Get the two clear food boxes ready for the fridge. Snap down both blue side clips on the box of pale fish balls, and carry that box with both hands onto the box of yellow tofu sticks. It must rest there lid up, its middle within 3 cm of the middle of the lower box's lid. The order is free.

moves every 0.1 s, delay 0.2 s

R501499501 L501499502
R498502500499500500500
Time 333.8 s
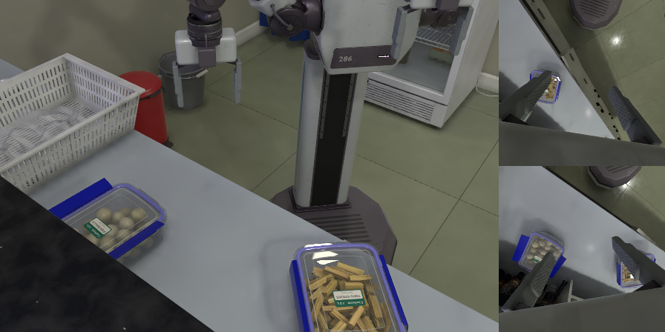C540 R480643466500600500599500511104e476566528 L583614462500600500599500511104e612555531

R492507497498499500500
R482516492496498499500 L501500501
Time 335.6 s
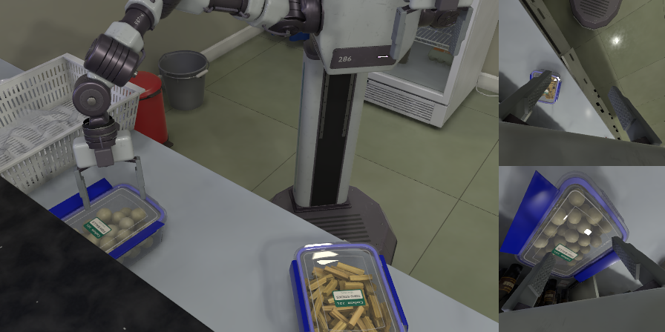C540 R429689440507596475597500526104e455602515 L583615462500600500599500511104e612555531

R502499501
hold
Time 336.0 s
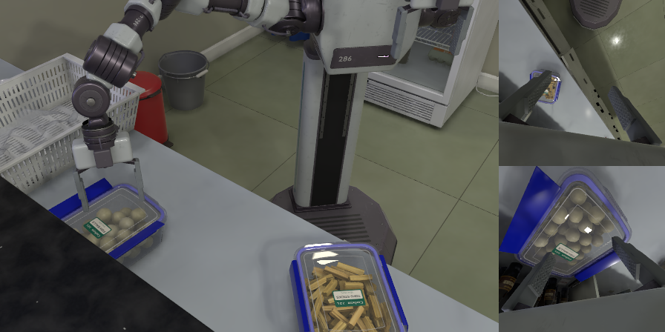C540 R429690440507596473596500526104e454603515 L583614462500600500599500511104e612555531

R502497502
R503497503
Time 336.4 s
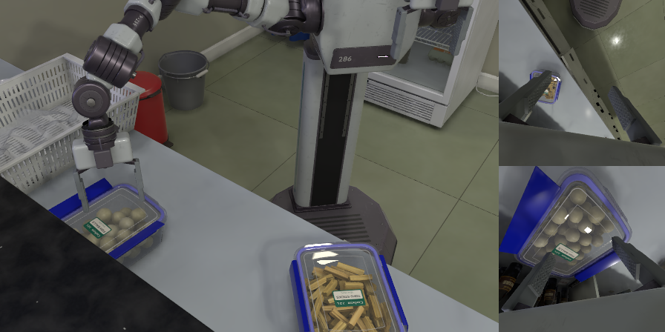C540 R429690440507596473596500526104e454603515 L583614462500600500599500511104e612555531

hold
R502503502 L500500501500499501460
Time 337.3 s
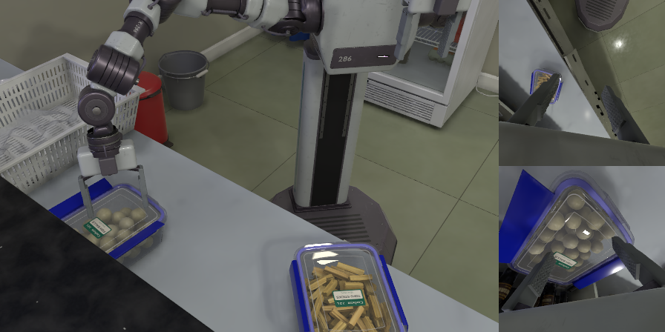C540 R430696441507596473596500526104e452606516 L580617461496600500598504517071e614556529

R523508505500496500500 L479520491500490508460
R533508508501495500500 L477521489500490507460
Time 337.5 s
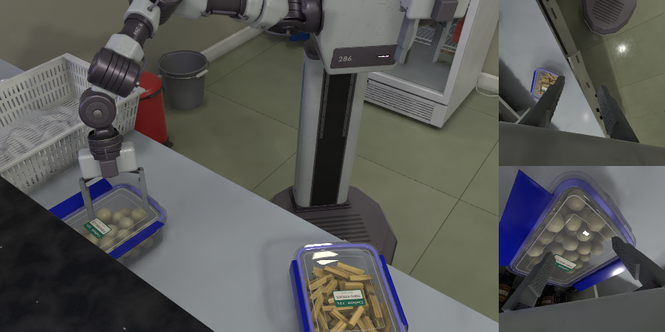C540 R431697441507596473596500527103e452606516 L578619460491600500597509524053e616557526

R541508510501494500500 L475522488500490507465
R546508511501493500500 L475522489500490508500
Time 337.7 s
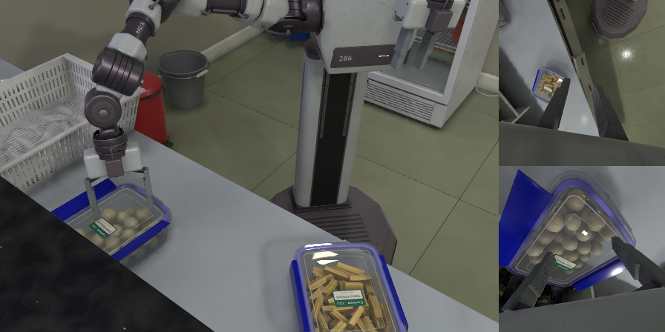C540 R435697441508596473596500529103e452606517 L574623458486599500594514531035e619559523

R549508512501492500500 L476522489500490508500
R551508512501491500500 L476522489499491508500
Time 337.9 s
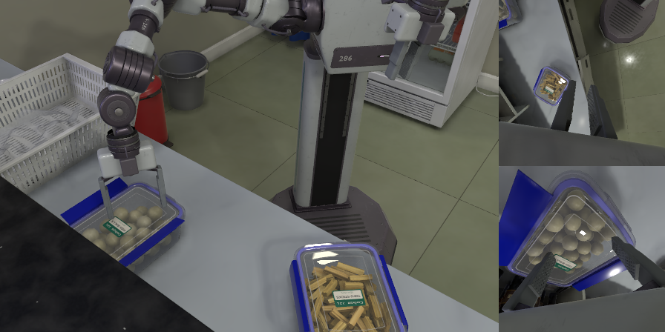C540 R442697442509596473595500532103e451604519 L568628456481598499591518537017e619562519

R550508511501491500500 L476521488499491507500
R549508511501492500500 L476521488500491507500
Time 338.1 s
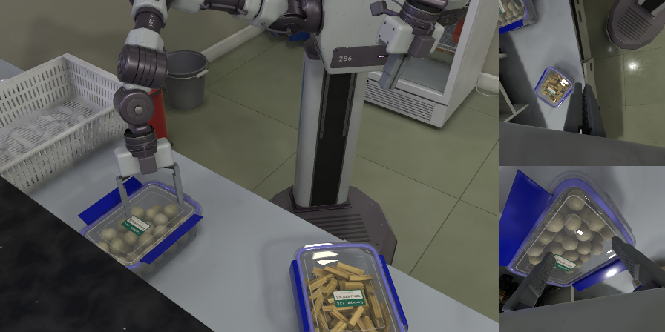C540 R452697444510596473593500537103e451603521 L563633454476597497587523544000e620565514

R549508511501492500500 L475522488500490507500
R549508512501491500500 L475522488500490508500
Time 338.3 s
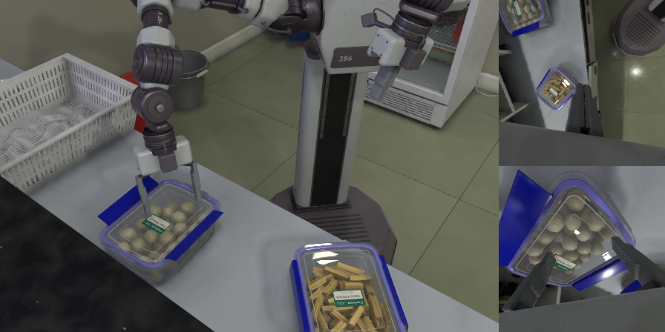C540 R462697445512596474590500543103e451602521 L558637451471596495583527549000e620568511

R550508511501491501500 L475522488500491508500
R549508511501492501500 L477521488500491507500
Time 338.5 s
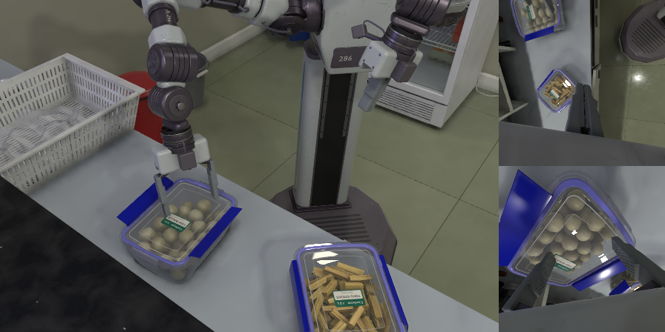C540 R471697446513596475588500547103e452601520 L553642449467594494578531555000e620571507

R545508510501493500500 L477522488500491507500
R538508509501493500500 L477522488499490507500
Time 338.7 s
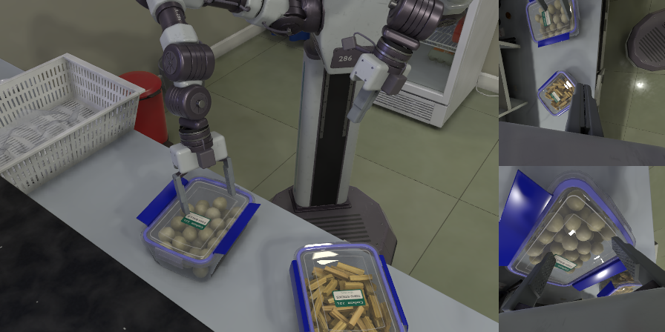C540 R481697448515596476585500552103e454599518 L548647446463592492572535560000e619575503

R528508507501495500500 L476522488499490508500
R519508506501496500500 L477522489500490508500
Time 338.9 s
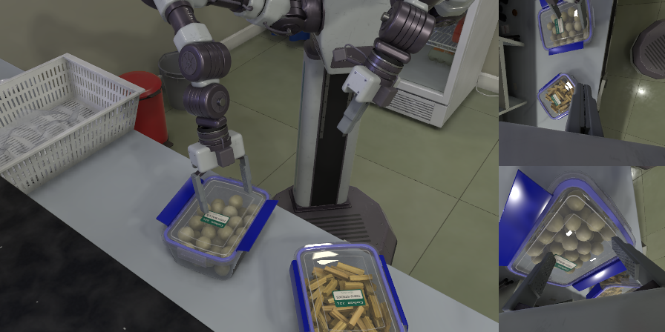C540 R488697449515596476583500555103e456597516 L544650444460591490568537563000e618579500

R509503505 L478523489500491508500
R503497504500499501490 L478522488500491507500
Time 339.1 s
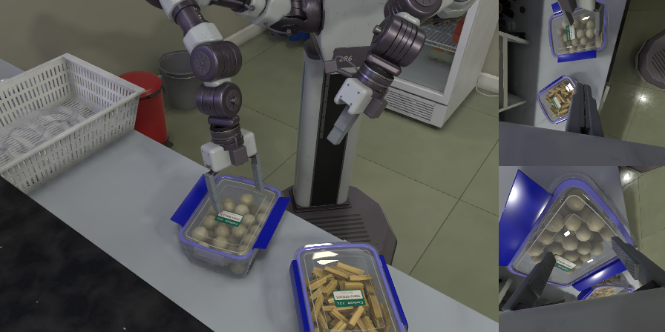C540 R496697450516596477581500559103e458596513 L538656441455588486560541569000e617583497

R496487501497498502490 L479522489500490507500
R491476500493497503490 L480521491499490508500
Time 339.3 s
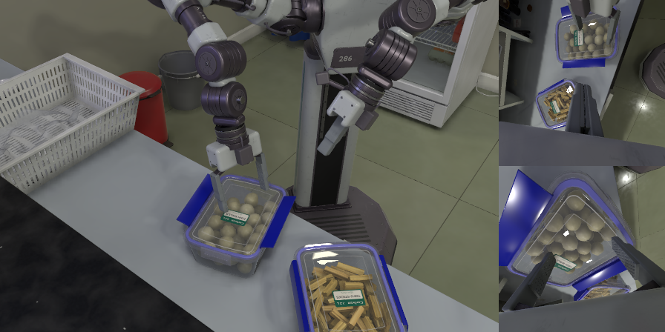C540 R498697451517596478580500561103e459596513 L533661439452586483553544573000e616588495

R485473499489496503460 L482521492499490508500
R480476498486495504460 L483521492500490508500
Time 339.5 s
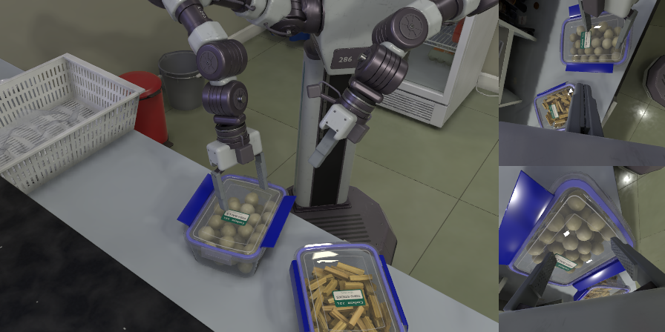C540 R498695450516596477579502561095e459595514 L528666436449584480546546576000e614593493

R474482497485494505460 L483523492500489508500
R470487496485494505460 L484524491500489508500
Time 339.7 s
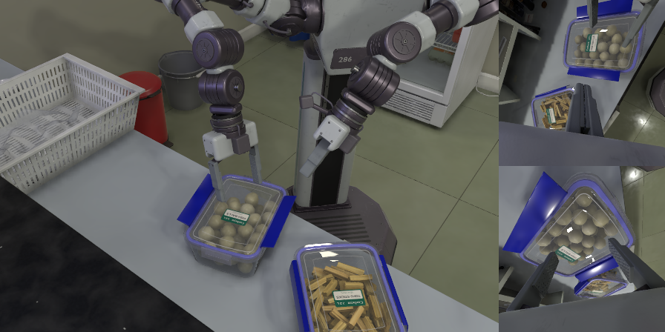C540 R495689450514594470577508563087e456594520 L524670434446581476537548579000e613597490

R469492496485494505460e477528531 L487522492500489508500
R470496496486495506460e477534531 L490518494499490508500
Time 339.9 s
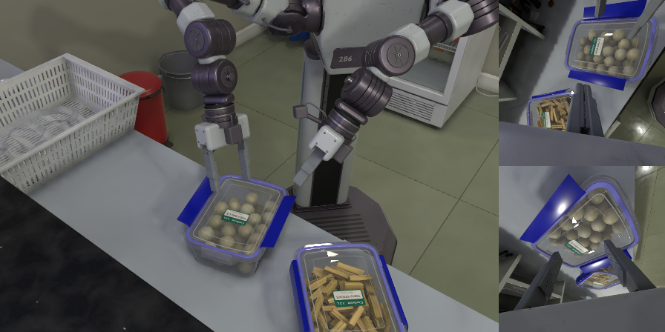C540 R490686449513591461574517565071e451596527 L521675432444578472529550582000e612603489

R474498497487495505460e480542527 L493513497499491507500
R478501498488495505460e484538525 L496510498500493506500
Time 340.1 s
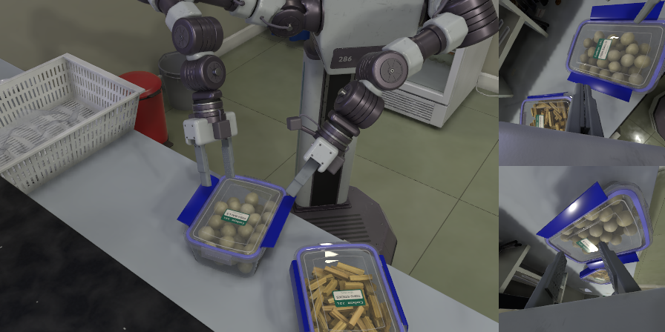C540 R483684448512587452571527566053e446602534 L517680430442575468519551584000e611608487

R482503498488495505465e491519523 L497507498500494505500
R484504497486495505500e496501523 L498506498500494504500
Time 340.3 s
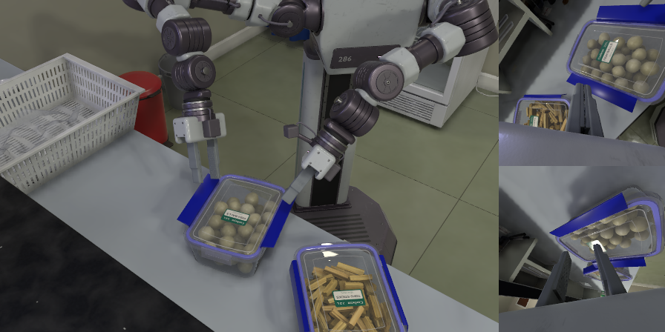C540 R477684447511582445567535565035e441611540 L516683429440572464511552585000e611611486

R487504498487496504500e499494519 L499504499500495503500
R491503500489496504500e499495515 L500503500500497502500
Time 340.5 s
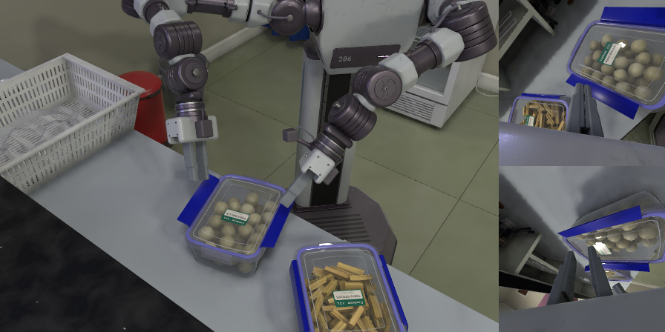C540 R473684447511578438563543565017e439615545 L515685428439570462506552585000e611614485

R495501501492497503500 L500502501
L501500500499499501500
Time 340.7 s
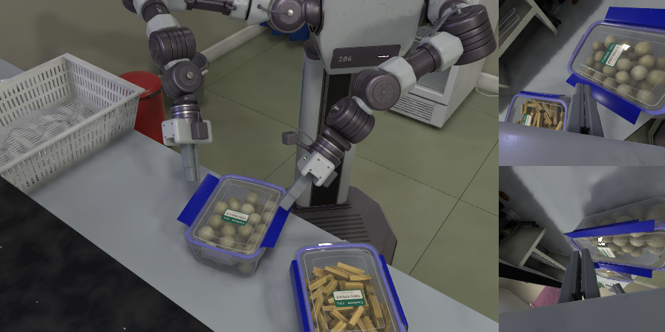C540 R470685446510572431560551562000e439614549 L514686428439568459501552585000e611615485

hold
hold
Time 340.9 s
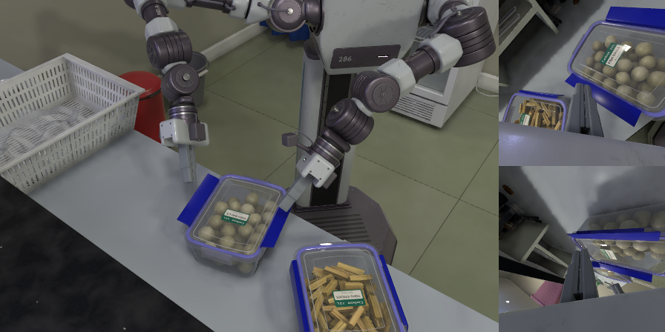C540 R469686446510568427557556560000e439613552 L514686428439568459500552586000e611616485

hold
hold
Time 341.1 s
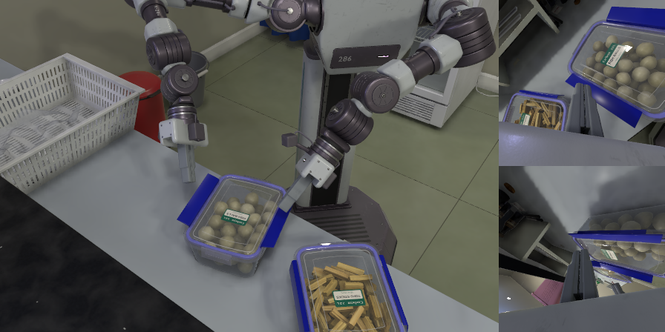C540 R469686446510567427557557560000e439612552 L514686428439567458499552585000e611616485

hold
L502498503
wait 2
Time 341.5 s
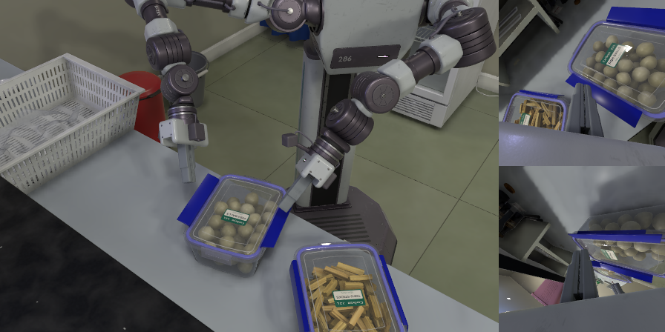C540 R469686446510567427557557560000e439612552 L514686428439567458499552585000e611616485

hold
R503503500499500499500 L503503500
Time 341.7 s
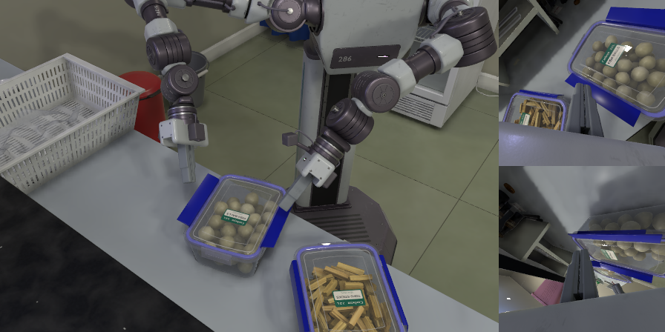C540 R469686446510567427557556560000e439613552 L514686428439567458499552585000e612616485

R504508500 L505508500
R504514500499500499500 L505513500500499500500
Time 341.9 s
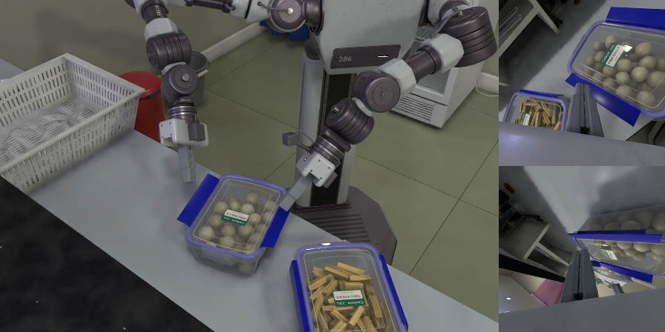C540 R469686446511567427557556560000e439613552 L514686428439567458499552585000e612616485

R502517500 L503516501
R498518502 L503519501
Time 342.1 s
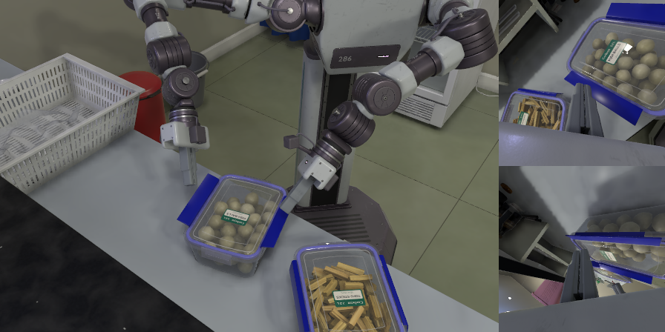C540 R470688445511567426557556560000e439614551 L515688428439567458499552585000e612617484

R496518503 L505519499
R495518504 L507519499
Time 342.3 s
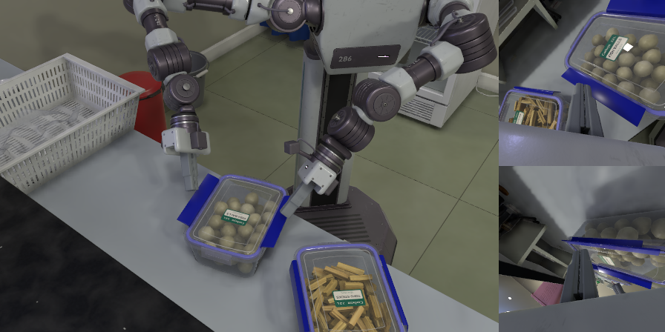C540 R470692445511566426557556559000e439616550 L516692428439567458498552585000e612619484

R496519503 L507519499
R499525502 L504525501
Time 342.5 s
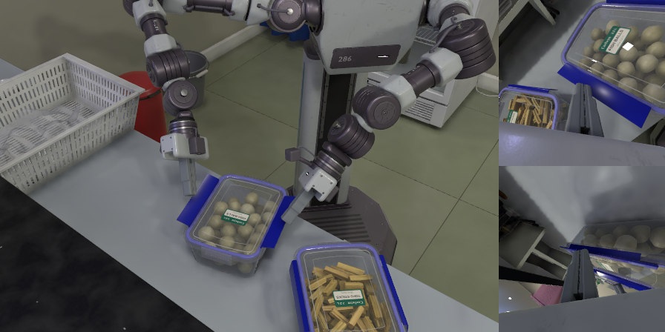C540 R468696446511566426557556559000e438617550 L517696427440567457498552585000e612622483

R501527500 L500526501
R505519500 L495519504e492521500
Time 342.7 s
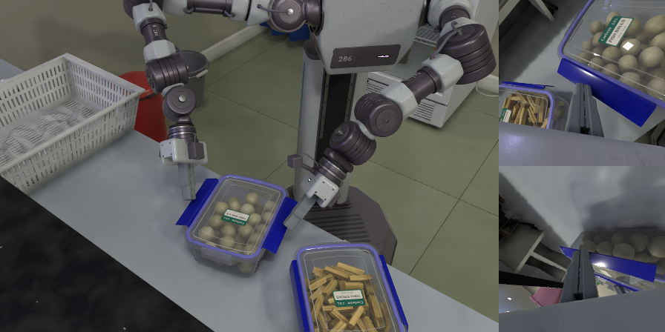C540 R468700446511566426557556559000e438619549 L518701427440567457498552585000e613625483

R508507498 L493508504e494515501
R511500498 L493500505e491508501
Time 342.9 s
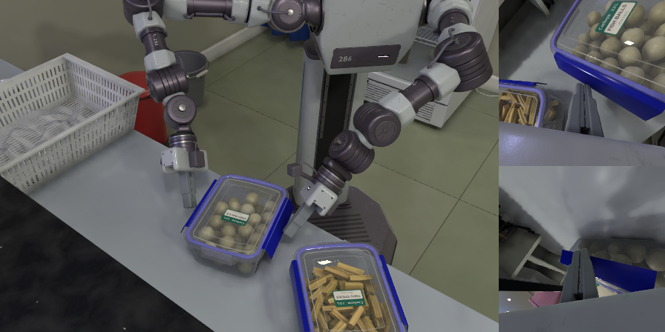C540 R468705446511566426557556559000e438622548 L518705427439567458499552585000e612629483

R514499497 L491499506e489504502
R514498497 L490498506e490504502
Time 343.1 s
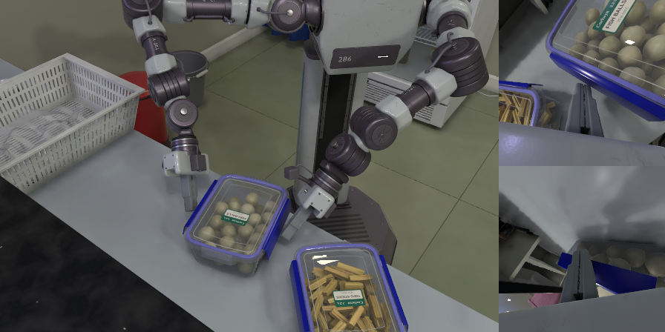C540 R469707445511566426557556559000e438624547 L517707427440567457498552585000e612632483

R515496496 L487498508
R515496496
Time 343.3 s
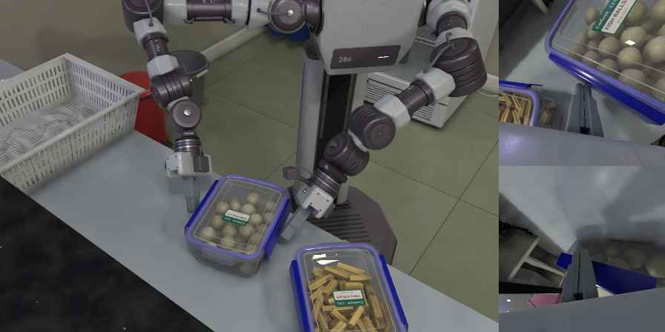C540 R470708445510567426557557559000e438626546 L516708427441568456498553585000e611632483

L486498510
L486498510501503502500
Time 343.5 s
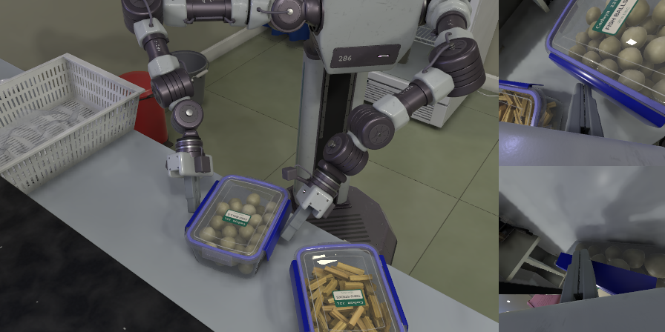C540 R470708445508567427557557559000e438627546 L516708426442568456498553585000e611632483

hold
hold
R514492497 L486493511
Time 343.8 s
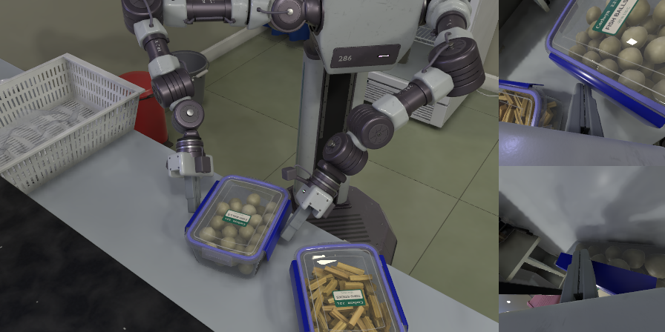C540 R470708445508567427557557559000e438627546 L516708426442568455498553585000e610632483

R514485497 L486487511
R514473497 L486474511
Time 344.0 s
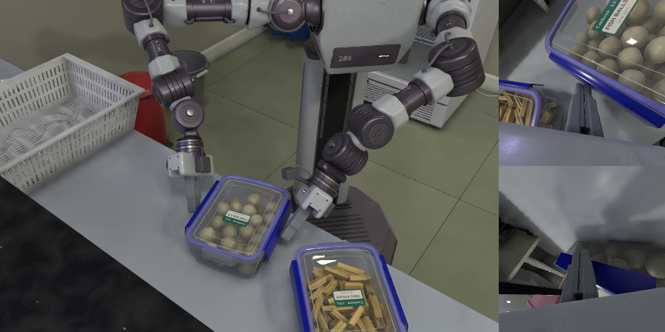C540 R470708445508568427557557559000e438627546 L516708426442568455498553585000e610632483

R515462497 L486462511
R516453496 L487454511
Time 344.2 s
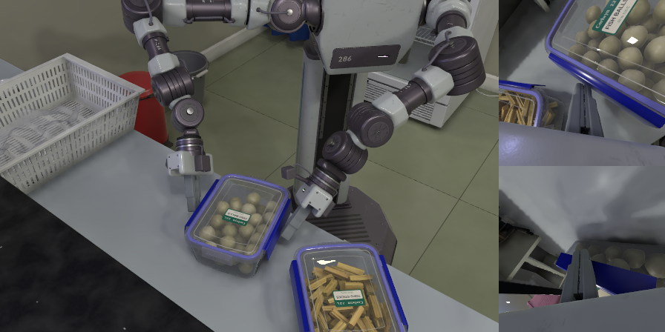C540 R470706445508568427557557559000e438626546 L516706426442569456498553585000e610631483

R517451494498497497500 L489452509501502503500
R522452487498495497500 L494454505501501503500
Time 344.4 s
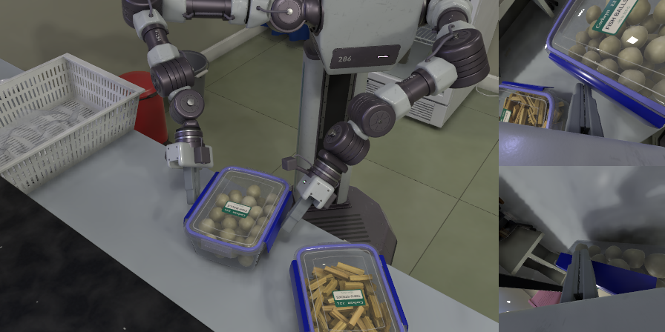C540 R471699445508568427557557559000e438623547 L517699426443569455498553585000e611626483

R527457480498493497500 L499457499501499504500
R535466471498492497500 L508467493501498504500
